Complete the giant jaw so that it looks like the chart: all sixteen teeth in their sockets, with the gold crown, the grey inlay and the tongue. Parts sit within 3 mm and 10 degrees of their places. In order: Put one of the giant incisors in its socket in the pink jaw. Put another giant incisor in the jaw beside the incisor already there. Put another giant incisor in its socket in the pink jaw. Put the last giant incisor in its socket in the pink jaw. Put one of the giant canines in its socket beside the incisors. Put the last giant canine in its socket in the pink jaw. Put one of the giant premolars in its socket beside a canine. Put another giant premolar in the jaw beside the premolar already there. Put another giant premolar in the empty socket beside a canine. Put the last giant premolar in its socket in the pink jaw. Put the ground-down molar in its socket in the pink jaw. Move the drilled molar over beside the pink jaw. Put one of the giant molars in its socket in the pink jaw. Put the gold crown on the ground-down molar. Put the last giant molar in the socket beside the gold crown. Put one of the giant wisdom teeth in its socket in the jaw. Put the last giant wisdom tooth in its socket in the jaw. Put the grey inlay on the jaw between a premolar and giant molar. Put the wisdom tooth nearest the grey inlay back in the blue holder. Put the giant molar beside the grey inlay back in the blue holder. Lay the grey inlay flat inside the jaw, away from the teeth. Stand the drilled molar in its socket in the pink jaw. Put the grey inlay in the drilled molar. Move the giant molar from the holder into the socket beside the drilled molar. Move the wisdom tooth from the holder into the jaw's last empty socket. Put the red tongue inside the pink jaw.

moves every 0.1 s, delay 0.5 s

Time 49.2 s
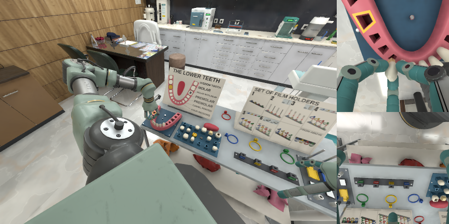C545 R603594266500600500443500582142t500418647i571541647m429541647e627545200 L474640378500600500599500487013t500513646i514492646m487493646e417548349 E554546

L500510498498500498500
L500513498
L500514499
L500512499500500500500
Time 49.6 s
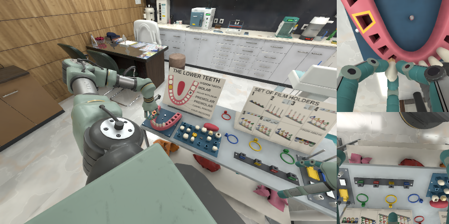C545 R603594266500600500443500582142t500418647i571541647m429541647e627545200 L474640378501600500599499487013t500513646i514492646m487493646e417548349 E554546

L500508499
L500504498
hold
hold
